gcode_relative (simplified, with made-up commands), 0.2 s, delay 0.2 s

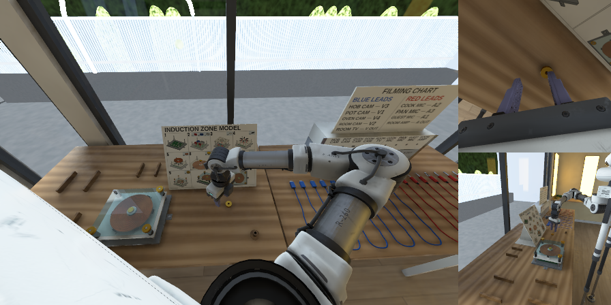R 527 205 72, -1 0 -100, 98 -18 -1, 44. Base. Camera 245 36 632, 66 32 -68, 44 -90 0

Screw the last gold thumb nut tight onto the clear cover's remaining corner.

G91 G1 X2.8 Y-2.1 Z-0.6 A0.1 B0.1 C1.2 S44.5
